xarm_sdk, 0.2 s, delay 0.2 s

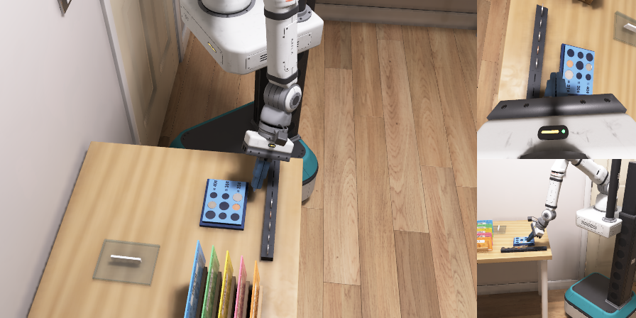R 267 510 60, 49 34 -80, 84 -42 34, 0. Base. Camera 699 1153 1123, -32 -54 -78, -86 51 0
arm.set_servo_cartesian([266.8, 510.5, 59.8, 157.3, -29.3, 75.0])
arm.set_gripper_position(2)
base.move(0.0, 0.0, 0.0)

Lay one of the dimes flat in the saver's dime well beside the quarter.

arm.set_servo_cartesian([295.9, 497.4, 58.6, 147.5, -14.0, 83.5])
arm.set_gripper_position(0)
